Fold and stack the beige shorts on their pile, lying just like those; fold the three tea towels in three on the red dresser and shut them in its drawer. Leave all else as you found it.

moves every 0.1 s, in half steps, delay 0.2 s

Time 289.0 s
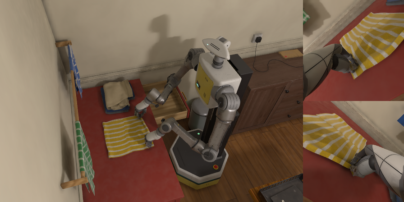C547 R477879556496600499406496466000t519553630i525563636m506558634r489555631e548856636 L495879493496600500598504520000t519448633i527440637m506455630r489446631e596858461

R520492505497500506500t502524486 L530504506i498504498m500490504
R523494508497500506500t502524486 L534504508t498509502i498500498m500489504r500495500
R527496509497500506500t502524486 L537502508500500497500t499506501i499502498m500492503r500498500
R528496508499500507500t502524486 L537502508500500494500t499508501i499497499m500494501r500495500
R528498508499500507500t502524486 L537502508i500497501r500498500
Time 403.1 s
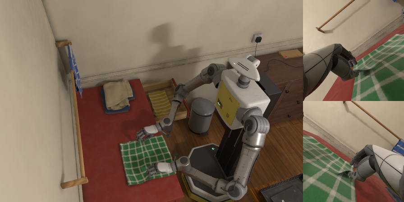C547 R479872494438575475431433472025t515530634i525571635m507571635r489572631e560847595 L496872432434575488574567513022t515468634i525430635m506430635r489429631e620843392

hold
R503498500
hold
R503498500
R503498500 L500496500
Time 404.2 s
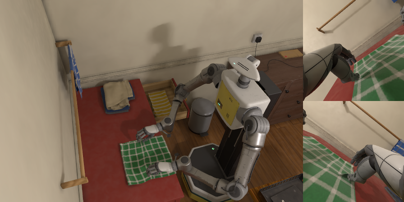C547 R479872494438575475431433472037t514524635i525578635m507578635r489578631e561847595 L497872432434575488574567513038t514476634i525422635m506422635r489422631e620842392

R527494504503500497500t500498500i500502500m500502500r500502500 L527494507500500497500
R538492506501498496500t500499500i500501500m500501500r500501500 L537494511500502494500
R553492509503498494500t499496500i500504500m500503500r500504500 L550492515501502493500t500503500i500498500m500498500r500497500e524494484
R562492510503498491500t500499500i500501500m500501500r500501500 L560490516503502491500t500502500r500498500e528492482
R567494514504498490500t499496500i500504500m500503500r500504500 L567494517501500490500t499504500i500496500m500496500r500496500e535494484
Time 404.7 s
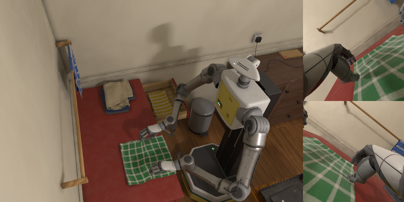C547 R486871495441577475429436471040t514523634i525579636m507579635r489580631e563847597 L503871434436576489575565512041t514478634i525420635m506421635r489420631e624842391

R571496518504500490500t500499500i500501500m499500500r500501500e523500525 L571496518501500490500t500501500i500499500m500498500r500499500e537496488
R573498520504500493500t499496500i500503500m500504500r500503500e527502526 L573498520501502493500t499504500i500496500m500496500r500496500e541498489
R574500521503498494500t500499500i499500500m500501500r501500500e535504528 L575500520500502494500t500501500i500499500m500499500r500499500e547498492
R571502521501498496500t499496500i500503500m500504500r500503500e537504528 L573502520500502494500t499505500i500495500m500496500r500496500
R567508520501498499500t500500499i500501500m500501500r500501500 L565508518501502496500t500501500i500499500m500499500r500499500
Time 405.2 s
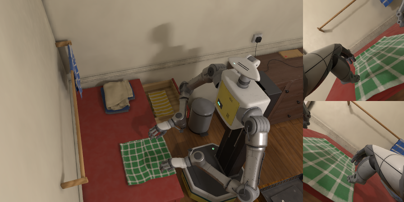C547 R505870499447582477425442468048t513519635i525583636m506583635r489583631e570848604 L522870439442581491580558512050t513482634i525416635m506416635r488416631e634841387

R551526516500498503500t499496500i500504500m500504500r500504500 L553528514500502500500t499504500i500496500m500496500r500496500
R537546511499498504500t499494500i500506500m500505500r500506500 L537546511499502507500t499504500i500496500m500496500r500496500
R521550507499500504500t499494500m500505500 L519550507499500507500e526514516
R507544501497500503500 L507542501e509508511
R500532500497500503500 L500530500500500503500e502506507
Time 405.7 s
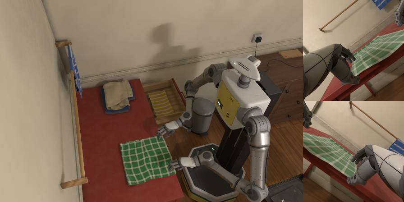C547 R519877503447581476426441467058t512514634i525588636m507588635r489589631e582850610 L536877443441581492580559511060t512487634i525411635m506411635r488411631e647843388

R499520501 L500522500
R500514500 L501516501
R501512501 L501510501
R501508501 L501508501
R503506503 L503506500
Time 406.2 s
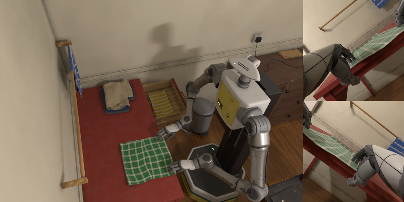C547 R519884503445580475427440468063t512511634i525590636m507590635r489591631e585851609 L536884443440580491579561511062t512488634i525410635m506410635r488410631e649845390

R504502501e494498500 L504502501
R507500501 L507500501
R510498504 L509500503
R513498504 L513500504
R516498504 L517500505
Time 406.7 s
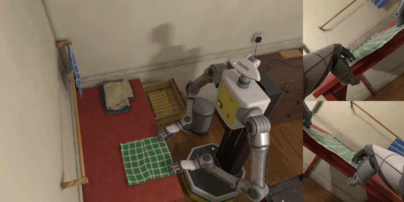C547 R520886504445580475427440468063t512511634i525590636m507590635r489591631e585851609 L537886443440580491579561511063t512488634i525409635m506409635r488410631e649845391

R517498505 L517500505m500502500
R514500505 L516500504i500502500
R511500503 L513500504
R509498503 L509500503m500503500
R507498501 L506498503
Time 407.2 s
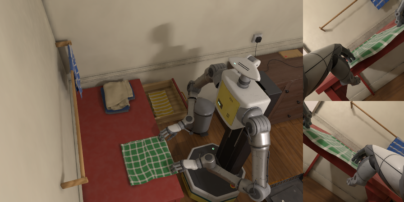C547 R523886505445580475427440468063t512511634i525590636m507591635r489591631e587851610 L541886444440580491579561511064t512488634i525409635m506408635r488410631e652845391

R504494501 L504494501
R501488501 L503488500m500503500
R499482501 L499482499
R497478500 L497478500i500499500m500499500e490494490
R499484499 L497486500e490494493
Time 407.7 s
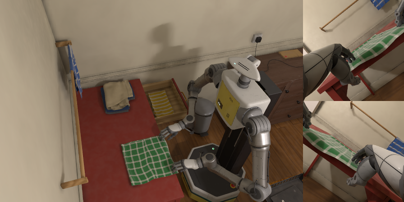C547 R524884505445580475427440468063t512511634i525590636m506590635r489591631e588851611 L541884444440580491579560511061t512488634i525411635m506411635r488410631e653845391

L499494501
Lm500499500
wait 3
R499500501
hold
hold
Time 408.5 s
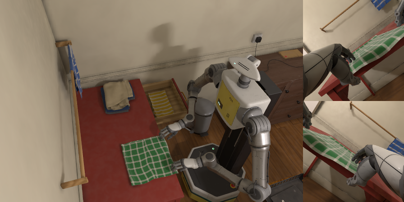C547 R524882505445580475427440468063t512511634i525590636m506590635r489591631e587851611 L541882444440580491579560511063t512488634i525410635m506410635r488410631e652844390

hold
R496504499
R489508497
R489512497e486500495
R491514497
R496514499
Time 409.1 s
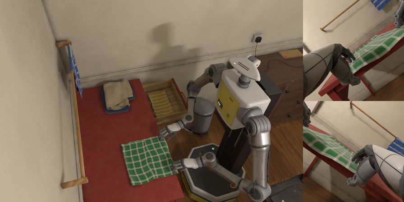C547 R522883504445580475427440468063t512511634i525590636m506590635r489591631e587851610 L541882444440580491579560511063t512488634i525410635m506410635r488410631e652844390

R500508500
R503504503
R506502503
R509502503
R511500505i500498500
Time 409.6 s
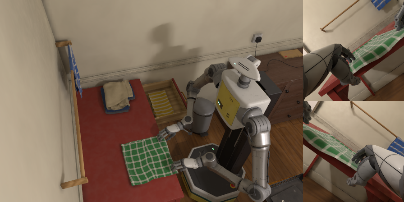C547 R521886504445580475427440468064t512511634i525591636m507591635r489591631e586851610 L541882444440580491579561511063t512488634i525410635m506410635r488410631e652844390

R513500504m500497500
R511500503i500497500
R509500503
R506500503
R504494501i500497500m500497500
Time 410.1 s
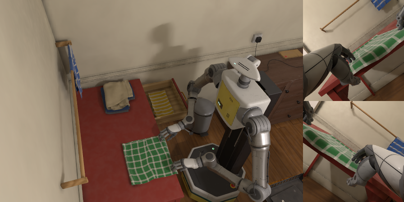C547 R523886505445580475427440468064t512511634i525591635m507591636r489591631e587851610 L541882444440580491579560511063t512488634i525410635m506410635r488410631e652844390

R501488501m500497499
R499480501i500499500
R497478500i500501500m500501500
R499484499
hold
